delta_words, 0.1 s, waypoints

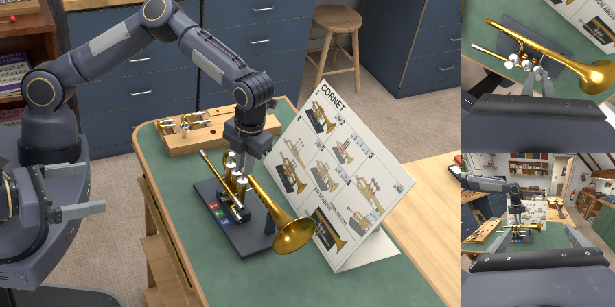R -197 732 735, 90 15 42, 44 -13 -89, 110. L 98 939 1034, 0 100 0, 76 0 -65, 16. Base. Camera 1130, 5 65 75, 100 -7 0

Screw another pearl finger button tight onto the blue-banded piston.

R right 0 L down 1 cw 48 close 8 B500500500
